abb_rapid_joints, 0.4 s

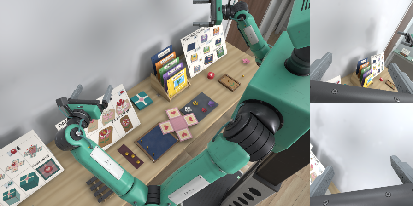R joints 14 37 7 138 -124 56 -19, 541 -248 1437, 84 54 -7, 52 -75 40, 110. L joints 25 41 14 100 -68 78 -35, 594 370 1425, 43 -90 -7, -88 -44 19, 110. Torso joints 911. Base. Camera 112 671 2068, 34 -48 -81, -80 -60 1
T_ROB_R: MoveAbsJ [14.2,37.4,7.1,138.2,-123.8,56.0,-19.5], vmax, fine, tool0;
T_ROB_R: g_MoveTo 110.0;
T_ROB_L: MoveAbsJ [25.2,40.6,14.3,99.6,-67.9,78.1,-34.9], vmax, fine, tool0;
T_ROB_L: g_MoveTo 110.0;
Set_torso [911.0];
Set_base [0.0,0.0,0.0];

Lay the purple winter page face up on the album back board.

T_ROB_R: MoveAbsJ [10.4,43.7,6.8,131.3,-110.5,56.6,-28.7], vmax, fine, tool0;
T_ROB_R: g_MoveTo 44.9;
Set_base [0.0,-0.1,0.0];
